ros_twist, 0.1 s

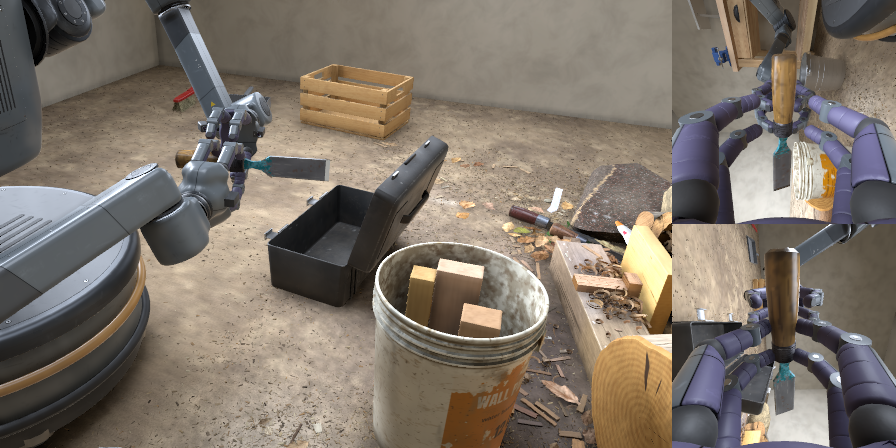R 400 249 397, -18 98 0, 0 0 100, 25, tips 22 -22 175, 22 22 175, -22 19 175, -22 -20 175. L 366 298 396, 22 -98 0, -1 0 -100, 60, tips 22 40 176, 22 -39 176, -22 -39 176, -22 39 176. Camera 871 -640 814, -24 85 -47, 95 30 4

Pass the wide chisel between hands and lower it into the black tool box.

right_twist: {linear: {x: 0.000, y: 0.000, z: 0.000}, angular: {x: 0.00, y: 0.00, z: 0.00}}
right_gripper: {position: 0.010}
right_thumb: {thumb_x: 0.000, thumb_y: 0.000, thumb_z: 0.000}
right_index: {index_x: 0.000, index_y: 0.000, index_z: 0.000}
right_middle: {middle_x: 0.000, middle_y: 0.000, middle_z: 0.000}
right_ring: {ring_x: 0.000, ring_y: 0.000, ring_z: 0.000}
left_twist: {linear: {x: 0.017, y: -0.075, z: -0.003}, angular: {x: -0.02, y: 0.07, z: 0.08}}
left_gripper: {position: 0.060}
left_thumb: {thumb_x: 0.000, thumb_y: 0.000, thumb_z: 0.000}
left_index: {index_x: 0.000, index_y: 0.000, index_z: 0.000}
left_middle: {middle_x: 0.000, middle_y: 0.000, middle_z: 0.000}
left_ring: {ring_x: 0.000, ring_y: 0.000, ring_z: 0.000}
